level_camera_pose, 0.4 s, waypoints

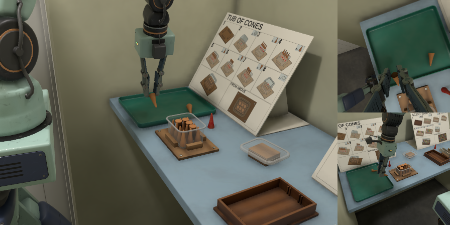R -51 377 982, -8 97 23, 94 0 34, 19. Camera 476, 0 42 91, 100 0 0
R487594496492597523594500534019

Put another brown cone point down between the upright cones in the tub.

R497587479473578556591501542017
